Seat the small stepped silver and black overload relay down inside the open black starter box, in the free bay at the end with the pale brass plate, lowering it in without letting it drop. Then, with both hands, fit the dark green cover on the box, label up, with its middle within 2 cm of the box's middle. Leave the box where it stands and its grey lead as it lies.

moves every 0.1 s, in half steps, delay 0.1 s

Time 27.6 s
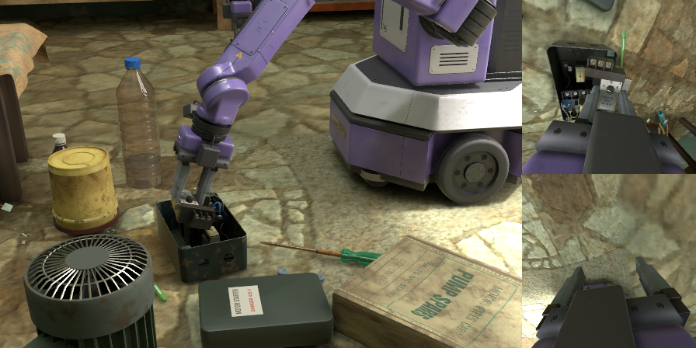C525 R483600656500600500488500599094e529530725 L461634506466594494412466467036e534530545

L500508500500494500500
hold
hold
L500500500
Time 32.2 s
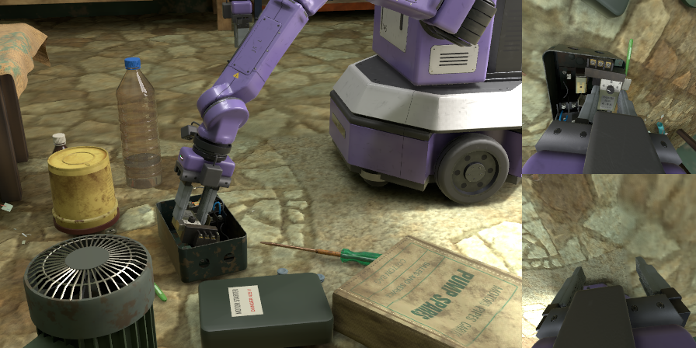C525 R483600656500600500488500599094e529530725 L461643506468594489413466465036e531535547

L499504498497500499500
L499510498
L499512498497500499500
L500512500
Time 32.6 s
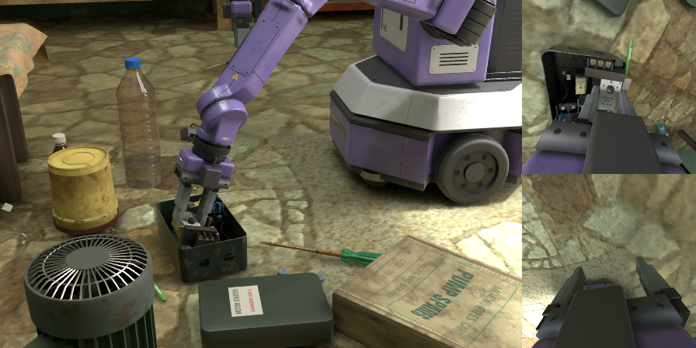C525 R483600656500600500488500599094e529530725 L461644505468594488413466465036e530537547

L500512500
L500512500
L502512499
L502514499
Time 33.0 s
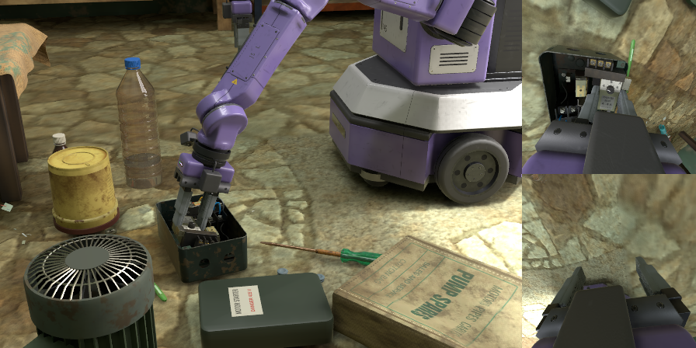C525 R483600656500600500488500599094e529530725 L461646505468594487413466465036e530538547

L502516499
L502516499
L502516499
L499514498501500497500
